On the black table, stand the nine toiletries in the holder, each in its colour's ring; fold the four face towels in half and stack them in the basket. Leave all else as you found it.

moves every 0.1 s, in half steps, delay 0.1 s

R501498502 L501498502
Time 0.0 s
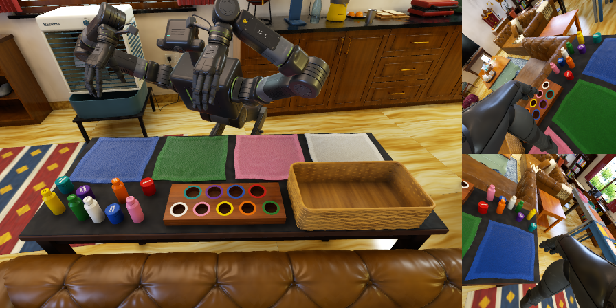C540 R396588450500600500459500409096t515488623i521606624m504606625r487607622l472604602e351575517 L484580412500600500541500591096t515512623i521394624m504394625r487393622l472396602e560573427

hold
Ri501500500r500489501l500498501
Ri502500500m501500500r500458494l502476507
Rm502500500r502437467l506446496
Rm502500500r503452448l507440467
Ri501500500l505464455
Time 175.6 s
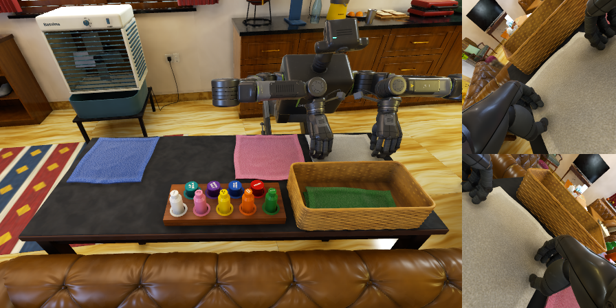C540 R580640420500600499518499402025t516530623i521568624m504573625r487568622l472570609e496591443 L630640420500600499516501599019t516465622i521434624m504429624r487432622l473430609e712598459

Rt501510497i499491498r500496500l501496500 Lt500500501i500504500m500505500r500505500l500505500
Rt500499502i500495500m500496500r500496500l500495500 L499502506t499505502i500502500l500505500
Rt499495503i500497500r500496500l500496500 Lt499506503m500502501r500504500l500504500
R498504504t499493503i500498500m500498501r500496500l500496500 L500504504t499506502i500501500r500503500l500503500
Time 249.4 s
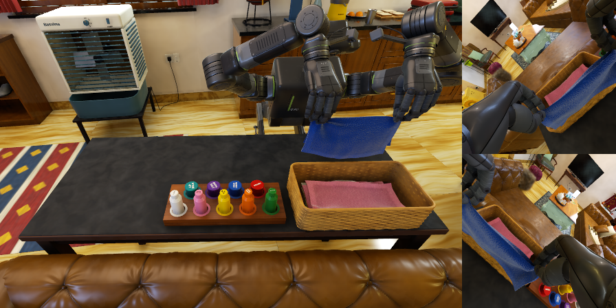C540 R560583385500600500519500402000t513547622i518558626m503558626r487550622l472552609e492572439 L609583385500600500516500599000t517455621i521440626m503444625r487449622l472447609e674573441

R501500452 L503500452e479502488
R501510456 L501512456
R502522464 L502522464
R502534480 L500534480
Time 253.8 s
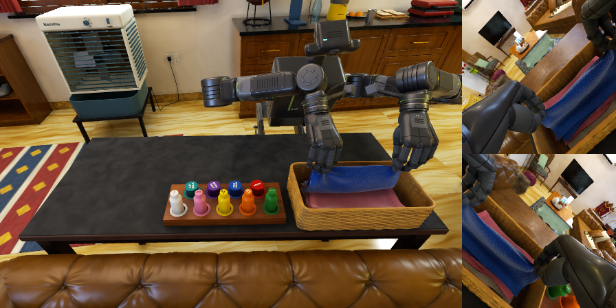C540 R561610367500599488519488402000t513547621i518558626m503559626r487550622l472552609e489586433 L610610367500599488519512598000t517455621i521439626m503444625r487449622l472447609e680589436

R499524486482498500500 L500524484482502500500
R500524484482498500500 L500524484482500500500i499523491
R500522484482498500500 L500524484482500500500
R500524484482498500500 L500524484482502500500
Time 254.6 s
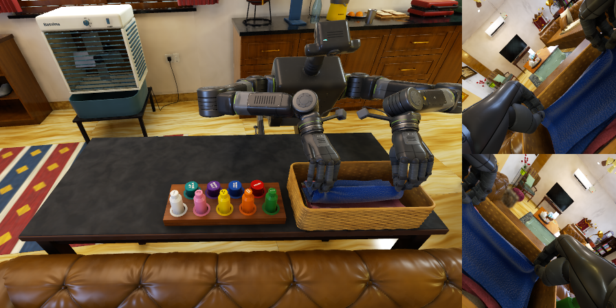C540 R561620358500594465520466408000t513547621i518559626m503559627r487550622l472552609e485594432 L610620359500593464520535592000t515455621i518440626m503445625r487449622l472447609e684597436

R500520484 L500522484492500499500
R500518484496500500500 L499518486t504474486i502524490
R499514486 L499514488m502510495l500501500
R501512490 L501510488r500501500
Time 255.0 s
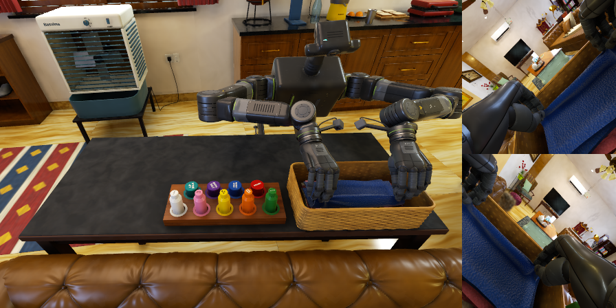C540 R561625354501592460521461410000t513547621i518559626m503559627r487550622l472552609e485598432 L610625355500591460521540590000t516454622i518439627m503444626r487450622l472447609e684601435

R501508494498500500500 L501508492m501511495
R500504496 L500506496
hold
hold
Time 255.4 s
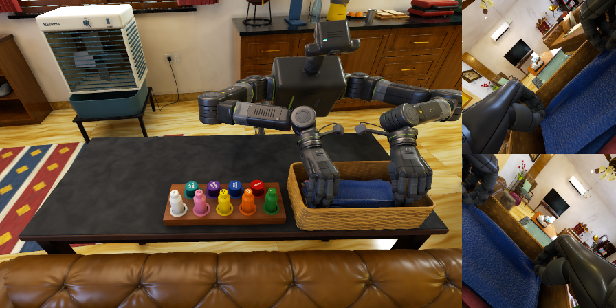C540 R561627353500591459521460411000t513547621i518559626m503559627r487550622l472552609e485599431 L610627353500591460521540590000t517454622i520439627m504444626r487451622l472448609e683602435

R500498502 Li500525490
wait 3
R500498502t505517491i502483493m502492495r500503500l500504500 Lt502482491i502519493m501506496r500496500l500497500
Rt503498499i502496497m501500497r500508500l501506500 Lt500501499i502506497m501497499r500489500l499490500
Rt502483503i502506499m501506499r500513500l500514500 Lt498516502i501496498m500491499r500486500l501488500
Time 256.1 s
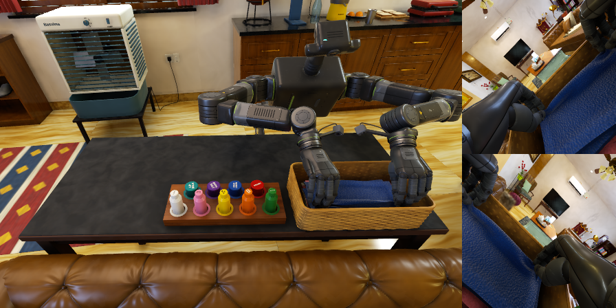C540 R561627352500591459521460411000t514547621i520558626m503559626r487552622l472554609e485599431 L610627353500591459520540590000t517454622i521439627m504444626r487448622l472446609e683602435

Rt501480503i501509499m501508499r501509499l500510500 Lt497519503i500494499m500490500r501491499l500490500
Rt501483503i501509501m500507501r500509500l501507500 Lt498518503i500493500m500492501r500492500l500492500
Rt500493501l500505500 Lt500507501i500497500m500497500l500495500
Ri500501500m500500501 Lt500501500
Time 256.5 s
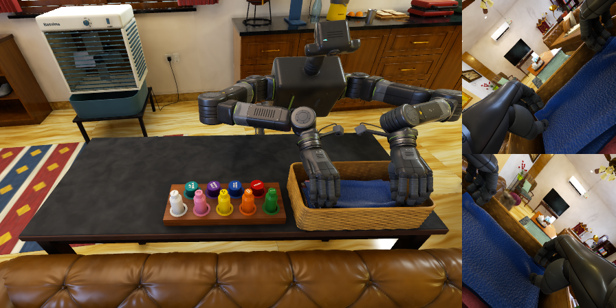C540 R561627352500591459521460411024t515527624i521567625m504567625r488565621l473566609e485599431 L610627353500591459520540590025t515473625i521434625m504433625r487435621l472433609e683602435

Rm500499500r500501500
Ri500499500
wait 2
R500494502 L500494502e498494500
R500488502 L500488502
R500480502 L500480502
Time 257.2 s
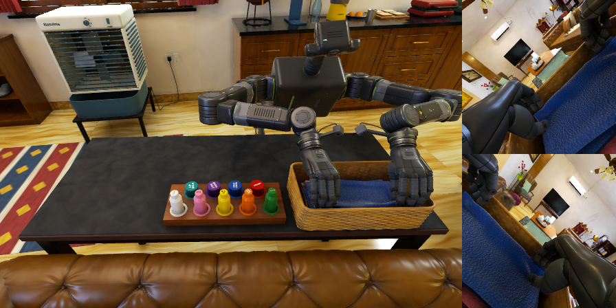C540 R561627352500591459521460411024t515527625i521566625m504566626r487567621l472569610e485599431 L610627353500591460520540590024t515473624i521434625m504433625r487433622l473431609e683602435

R500474502 L500476502
R500468502 L500468500
R502464502 L500464502
R502460504 L498460504
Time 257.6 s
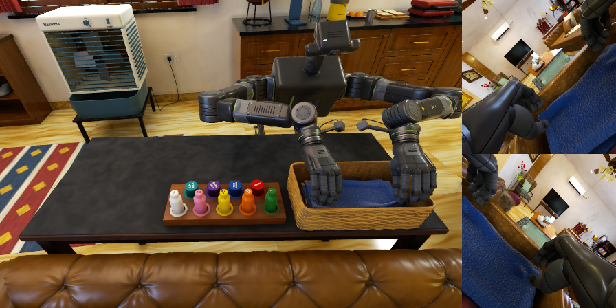C540 R561623352500591459521460411024t515527625i521566625m504566626r487567621l472569610e485597431 L610623353501591459520540590024t515473624i521434625m504433625r487433622l473431609e683599435

R500460504 L499460506
R499458508504500500500 L499458508502502500500
R499460510508500501500 L501458510508500501500e494474503
R501458510516500502500 L499458510516500500500
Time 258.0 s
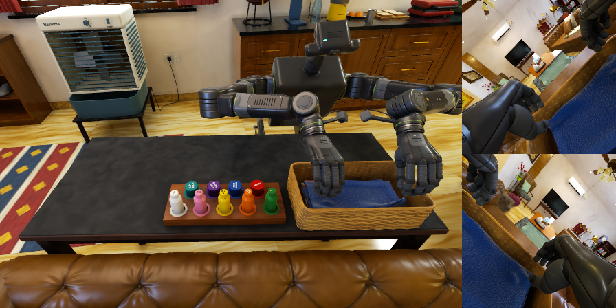C540 R561615353500592460521461410024t515527625i521566625m504566626r487567621l472569610e486594432 L610615353500592460521539590024t515473624i521434625m504433625r487433622l473431609e682596435

R499458508522500500500 L499458508522500500500
R501458506524500501500t500501500 L499458508524500501500
R501462506524500501500 L501462508524500501500
R501466508518500500500 L501464508518500500500
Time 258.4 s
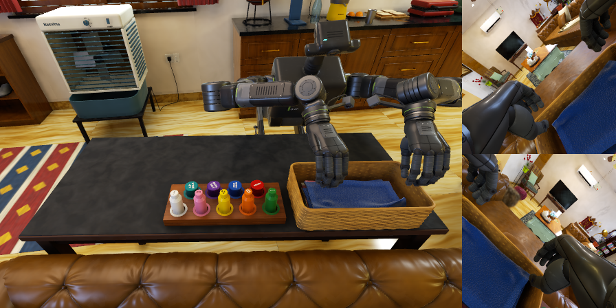C540 R561608355500596472521473406024t515527625i521566625m504566626r487567621l472569610e490588431 L610608355500596473521527594024t515473624i521434625m504433625r487433622l473431609e678590435

R499472508512500499500 L499472506512500499500
R499478506 L499478506
R499482506504500500500 L499484506502500500500
hold
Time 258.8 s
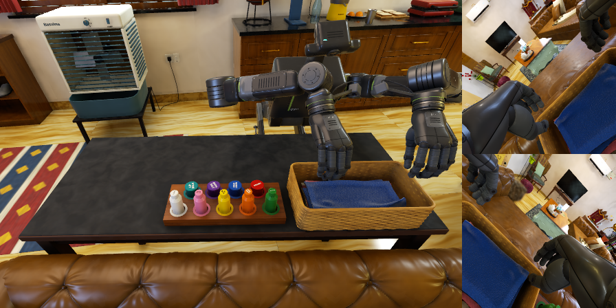C540 R561602356500598482521482404023t515528625i521566625m504566626r487567621l472569610e494585431 L610602356500598482521518596024t515473624i521434625m504433625r487433622l473431609e675586434

R500494502500500500500
R500498502
hold
hold
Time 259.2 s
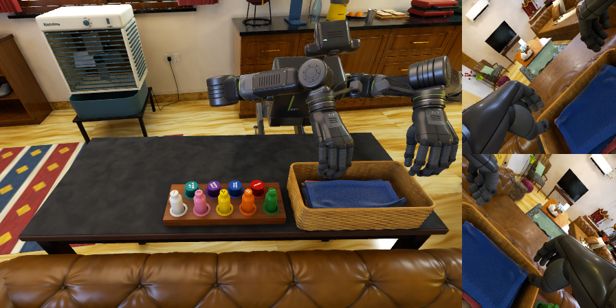C540 R561601356500598483521483404023t515528625i521566625m504566626r487567621l472569610e494584431 L610602357500598482521517596024t515473624i521434625m504433625r487433622l473431609e675586434

L499512506502500500500t500497499r500502500l500501500
L501526512t501491498i500503499m500501500r500503500l500503500
L501536514t500497500i500503500m500503500
L501536514502500500500t501493498i500503499m500502499r500503500l500503500e512514501
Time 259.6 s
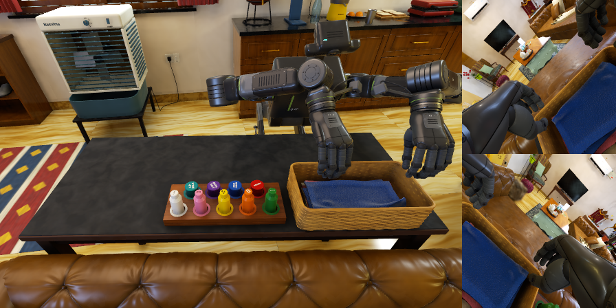C540 R561602356500598482521483404023t515528625i521566625m504566626r487567621l472569610e494584431 L610605358500599483521516596018t515468623i521435625m504434625r487435622l472433609e675587434

L501534512t500502501i500499501m500501501l500502500
L501534510502500500500t500499501i500502501m500504501r500504500l500504500
L499538508
L499540508502500498500t500497501i500505500m500506500r500504500l500504500
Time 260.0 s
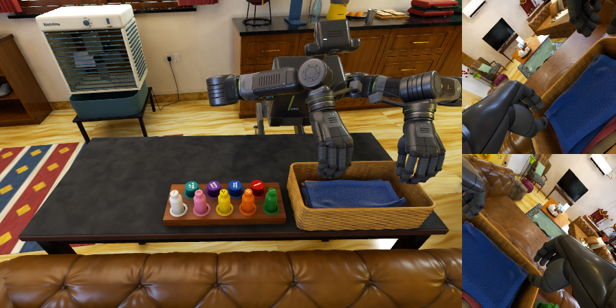C540 R561601356500598482521483404023t515528625i521566625m504566626r487567621l472569610e494584431 L610613360500599484520515597015t515467624i521437626m504438626r487439622l472437609e678590435

L499538508t500498499i500503499m500501499
L501536508502500500500t501487495i500508497m500504498
L499530506t500497499i500502500m500501500
L500524502t501490497i500505499m500504499
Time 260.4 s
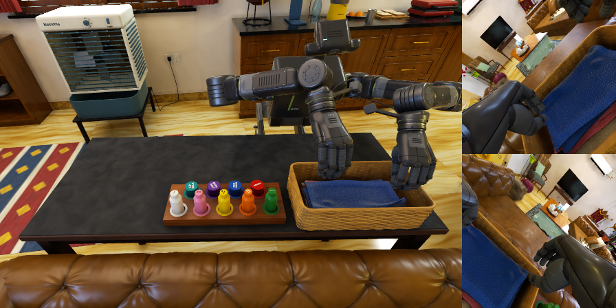C540 R561602356500598482521483404023t515528625i521566625m504566626r487567621l472569610e494584431 L610621361500599486520514597001t516459622i521444624m504442624r487442622l472440609e680594434

L498520500498500500500t502482493i499509497m500506498
L500518498496500500500t503478489i499512495m500507497
L500514496494500499500t499508503i500498501m500498502e504506500
Re504498498 L501508494492500501500t499512504i501498501m500496502
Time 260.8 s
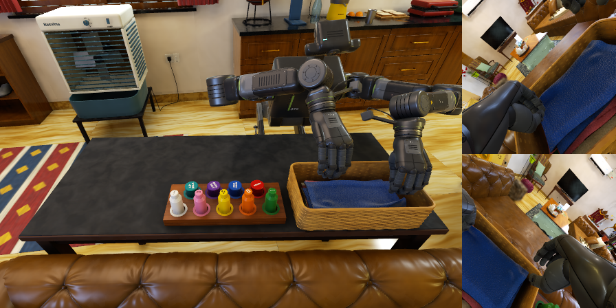C540 R561602356500598482521483404023t515528625i521566625m504566626r487567621l472569610e494584431 L610625360500599484520516597000t515452620i521444624m504447623r487442622l472440609e681596434

L499504492490500501500
L499502492490500499500
L501504492490500499500
L501502490490500501500
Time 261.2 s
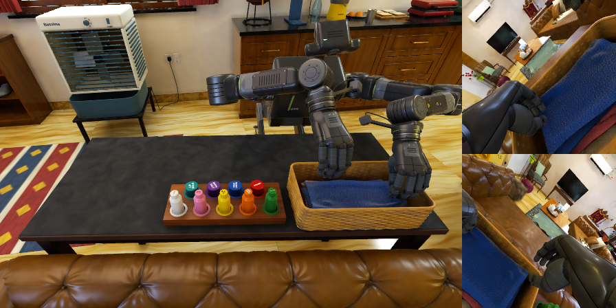C540 R561601356500598482521483404023t515528625i521566625m504566626r487567621l472569610e494584431 L610627358500598478520522595006t514464624i522443625m504443625r487442622l472440609e682597435

L501500490488500501500
L499498492488500499500
L499498492490500499500
L499500492490500501500
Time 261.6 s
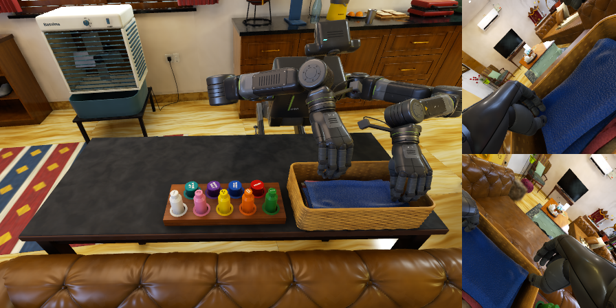C540 R561602356500598483521483404023t515528625i521566625m504566626r487567621l472569610e494584431 L610627356500596471521529594006t514464624i522443625m504443625r487442622l472440609e682598435

L499502490490500501500
L501500490490500501500
L501498490490500499500
L501498492490500499500
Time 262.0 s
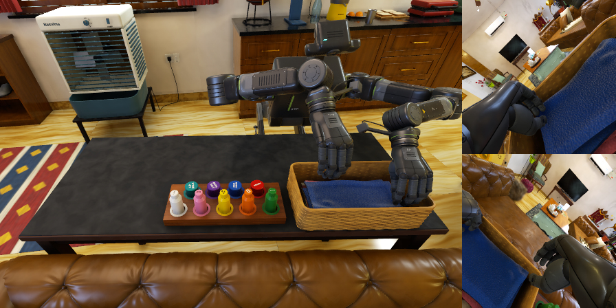C540 R561602356500598483521483404023t515528625i521566625m504566626r487567621l472569610e494584431 L610627353500593464520535591006t514464624i522443625m504443625r487442622l472440609e683600435

L500494496
L500488498
L500484500
L498482502t501501500i499499500m500499500r500499500l500499500
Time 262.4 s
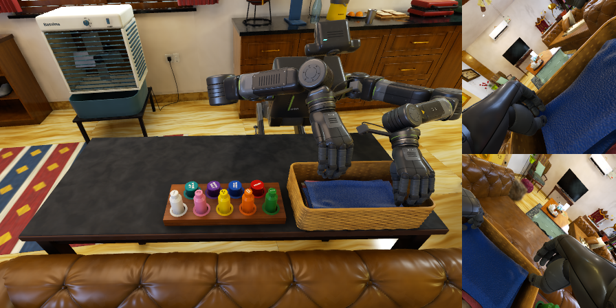C540 R561602356500598482521483404023t515528625i521566625m504566626r487567621l472569610e494584431 L610626352500592461521538590006t514464624i522443625m504443625r487442622l472440609e683601435

L500472502502500500500
L500462504504500500500t500502500i500498500m500498500r500498500l500498500
L499458506506500501500
L499458506506500501500t500502500i500498500m500498500r500498500l500498500e488474499
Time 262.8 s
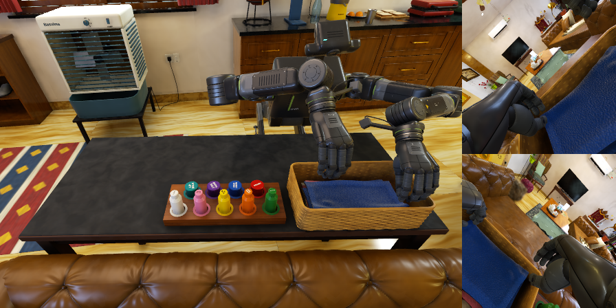C540 R561602356500598482521483404023t515528625i521566625m504566626r487567621l472569610e494584431 L610621352500593463521536591009t515465624i521441625m504441625r487440622l472439609e682598434

L500458504506500501500
L499458506506500501500t500502500i500498500m500497500r500498500l500498500
L499462508508500499500m500498500
L501464508510500499500t500503500i500497500m500497500r500497500l500497500
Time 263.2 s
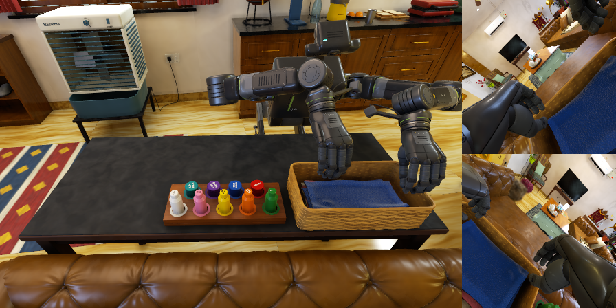C540 R561602356500598482521483404023t515528625i521566625m504566626r487567621l472569610e494584431 L610613353500594467520532592013t515467624i521439625m504439625r487438622l472437610e680594435

L501466508512500499500i500498500
L501468510512500501500t500503500i500497500m500497500r500497500l500497500
L499468510510500501500
L499468510510500499500t500503500i500497500m500497500r500498500l500497500
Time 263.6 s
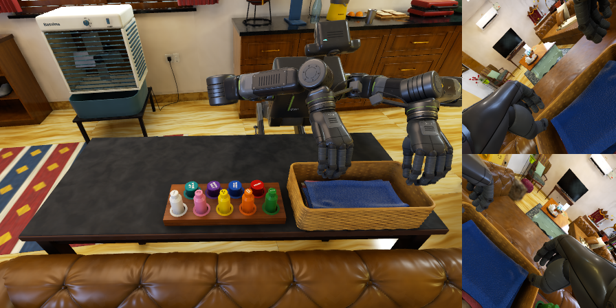C540 R561602356500598482521483404023t515528625i521566625m504566626r487567621l472569610e494584431 L610607355500597475520525595020t515471624i521436625m504436625r487435622l472433610e678590434

L499468510510500499500
L499470510510500499500
L499480508508500501500
hold
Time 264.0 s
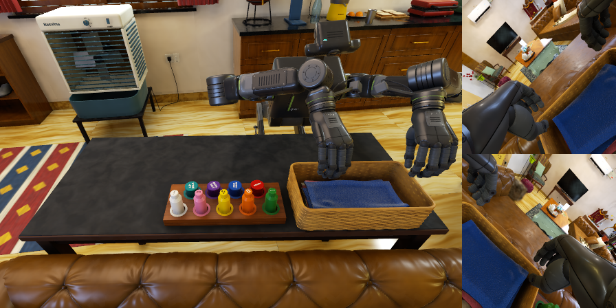C540 R561602356500598482521483404023t515528625i521566625m504566626r487567621l472569610e494584431 L610602357500598482521518596024t515473624i521434625m504433625r487434622l472431610e675586434

hold
hold
R501512506502500500500t500501500i500499500m500499500r500498500l500499500
R503526510504500500500t500503500i500498500m500497500l500497500
R503536512506500501500t500507498i500497499m500498499r500497500
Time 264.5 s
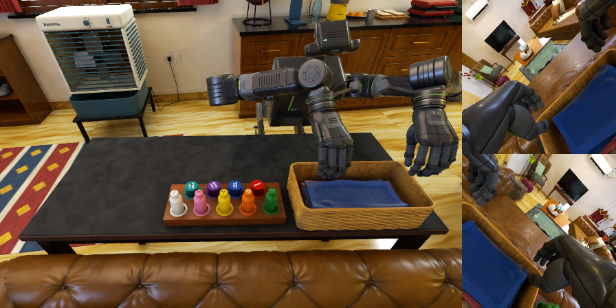C540 R561602357500599483521483404023t515528625i521566625m504566625r488567621l472569610e494584431 L610602357500599483521517596025t515473624i521433625m504433625r487434622l472431610e674586434

R503538512t500502500i500498500m500498500l500497500
R501540512504500500500t500503499m500499500r500497500l500497500
R501540512504500498500t501511497i499494499m500496499r500496500l500496500
R501540512506500499500t500502500i500497500m500496500
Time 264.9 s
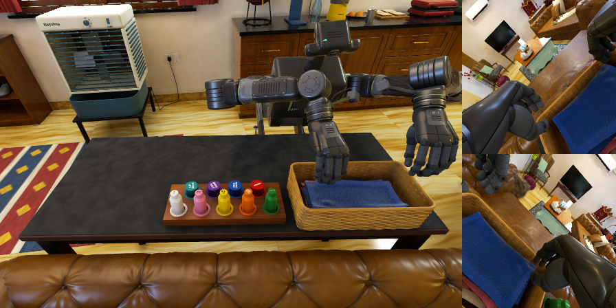C540 R562610359500599486521486403016t515532624i521563625m504563625r488563621l472565610e492587431 L610602357500599483521517596025t515473624i521433625m504433625r487434622l472431610e674586434

R501542510506500501500t500502500i500498500m500499500r500496500l501497500
R499540510506500501500t501510497i500494498m500497499
R499542510t500500501i500497500m500497500
R499534508t500504498i500497499m500497499
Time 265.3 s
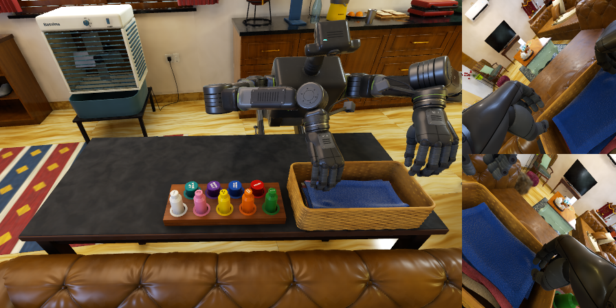C540 R562619361500599490521490403004t516540622i521558624m504560625r488558622l473561610e491591430 L610602357500599483521517596025t515473624i521433625m504433625r487434622l472431610e674586434

R499526506502500500500t499493503i500503502m500500501
R500522504t500501500i500499500m500499500
R502520502t501513496i499493498m500497499
R502518502t500498501i500500501m500500501
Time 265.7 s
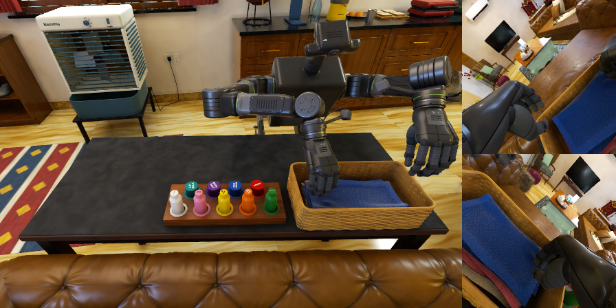C540 R562625362500600491521492403004t515539623i521557625m504558625r488558621l473560610e489594430 L610602357500599483521517596025t515473624i521433625m504433625r487434622l472431610e674586434

R500514502i500503501m500501501
R500508502
R500504502
R500502502
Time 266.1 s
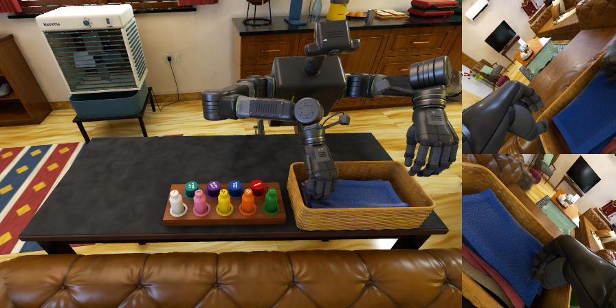C540 R562629362500600492521492403004t515538624i521557625m504557625r488558621l473560610e489595430 L610602357500599483521517596025t515473624i521433625m504433625r487434622l472431610e674586434

R500504502
hold
hold
Rt500499500
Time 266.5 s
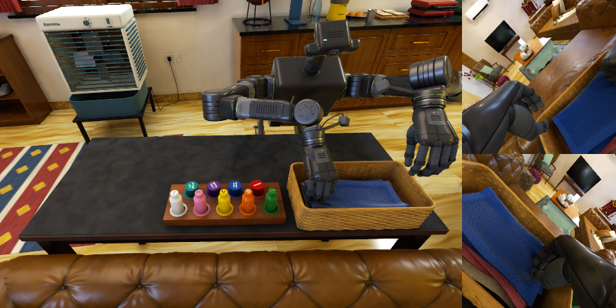C540 R562630362500600492521492403005t515537624i521558625m504557625r488558621l473560610e489596430 L610602357500599483521517596025t515473624i521433625m504433625r487434622l472431610e674586434

Rt500498500
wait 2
R498496498498500500500
R498496496
R499498494
R499498494t499500500
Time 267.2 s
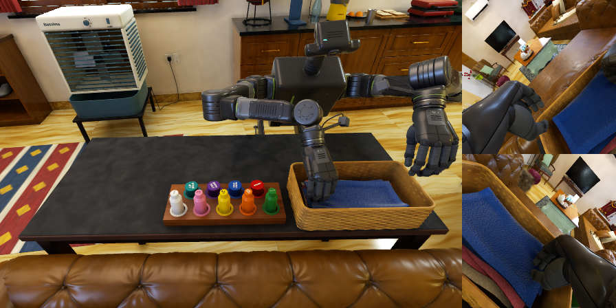C540 R562630361500600491521491403007t515536624i521558625m504557625r488558621l473560610e489596430 L610602357500599483521517596025t515473624i521433625m504433625r487434622l472431610e674586434

R499498494498500500500
R499498494
R499498494
R497498494
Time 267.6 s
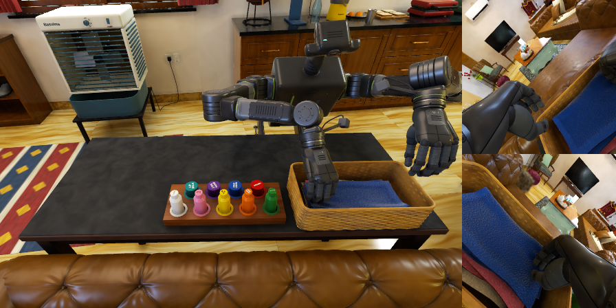C540 R561630359500599490521490403007t515535624i521558625m504557625r488558621l473560610e489596430 L610602357500599483521517596025t515473624i521433625m504433625r487434622l472431610e674586434

R497498494
R498498496498500500500t500501500
hold
hold
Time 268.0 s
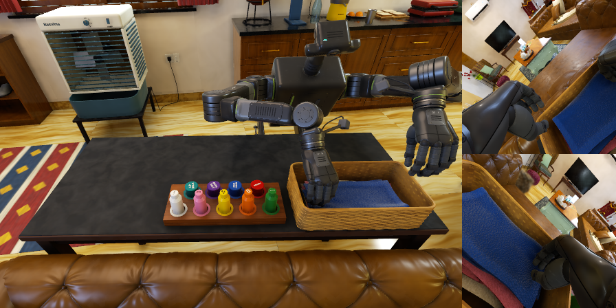C540 R561630358500599489521490403007t515536624i521558625m504557625r488558621l473560610e489596429 L610602357500599483521517596025t515473624i521433625m504433625r487434622l472431610e674586434

hold
R500494502
R500488502 L502496502
R500484502t500501500
R500482502t500499500i500501500m500502500r500501500l500501500
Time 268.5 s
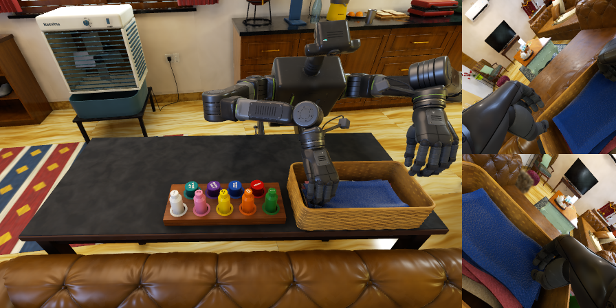C540 R561629358500599489521490403006t515536624i521558625m504557625r488558621l473560610e489596430 L610601357500599483521517596025t515473624i521433625m504433625r487434622l472431610e674586434

R502472502 L500494502
R502462502t500497500i500502500m500503500r500503500l500502500 L500492504
R502454502i500502500 L499490506
R500454504t500497500i500503500m500502500r500503500l500502500e512474501 L499492506t500501500i500499500m500499500r500498500l500499500
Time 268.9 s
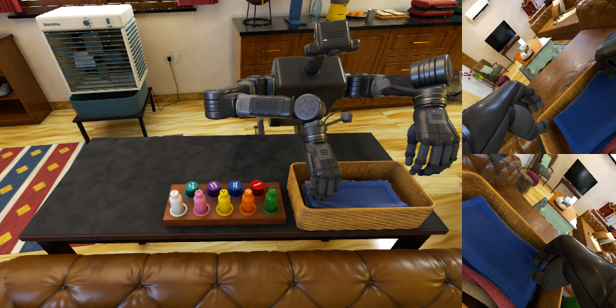C540 R561623358500599489521489403010t515534624i521559625m504560625r488560621l473562610e490594430 L610601357500599483521517596025t515473624i521433625m504433625r487434622l472431610e674586434

R499446506t500496500i500504500m500504500r500504500l500504500 L501490508e500490502
R501440510498500500500t500497500i500503500m500502500r500502500l500503500 L501486514t501503500i500498500m500498500r500497500l500498500
R501434514t500494500i500506500m500506500r500505500l500506500 L502482516502500500500i500498500m500498500l500498500
R501438514t500498500i500502500m500502500r500502500l500502500 L502486518t500503500i500497500m500497500r500497500l500497500
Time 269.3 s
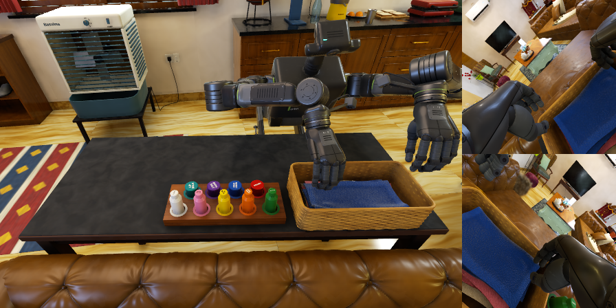C540 R561612359500599488521489403018t515530624i521563625m504563625r487564621l473566610e491588431 L610599359500598483521517596028t515475624i521432625m504432625r487431622l472429610e675584435

R498442518498500500500t500493500i500507500m500507500r500507500l500507500 L502484520t500503500i500496500m500496500r500497500l500496500
R497444526t500498500i500502500m500502500r500503500l500502500 L503480526502500498500
R495446532t500493500i500507500m500507500r500507500l500507500 L505476531t500505500i500495500m500496500r500495500l500495500
R494448534t501498500i500502500m500502500r500502500l500502500 L502476534504500500500t500503500i500498500m500498500r500497500l500498500
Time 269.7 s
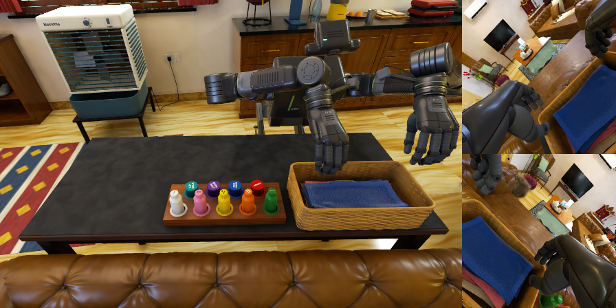C540 R561601363500599487521488403029t514525624i521569625m504569625r487570622l473571610e492583433 L611596363500599485521515597035t515478624i521428625m504428625r487428622l472425610e676582436

R496456542502502500500t501493500i500506500m500507500r500506500l500507499 L504478541504498500500t500506500i500495500m500494500r500494500l500495500
R495466550t500498500i500502500m500502500r500502500l500502499 L505480551504498500500t500503500i500498500m500497500r500498500l500498500
R492470557502502500500t500493500i500506500m500506500r500506500l500506500 L506480557506498501500t500507500i500493500m500494500r500494500l500493500
R492470559502502500500t500498500i500502500m500502500r500502500l500502500 L506482559506498501500t500502500i500498500m500498500r500498500l500498500
